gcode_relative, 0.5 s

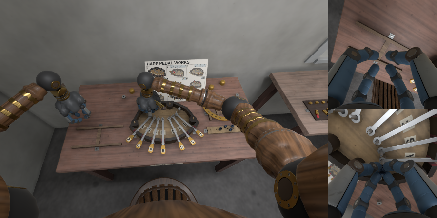R 595 45 124, 1 0 -100, -4 100 0, 12, tips 0 -16 179, 16 0 179, -1 16 178, -16 0 177. L 552 423 197, 0 0 -100, 96 -29 0, 27, tips 0 23 179, 23 0 179, 0 -23 178, -24 0 179. Base. Head -4 58. Camera 106 -2 934, 52 -4 -85, -8 -100 0

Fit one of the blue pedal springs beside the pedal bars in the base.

T1 G91 G1 X-0.8 Y0.9 Z-14.9 A0.0 B0.0 C0.0 S0.0
T2 G91 G1 X0.0 Y0.0 Z0.0 A0.0 B0.0 C0.0 S27.5
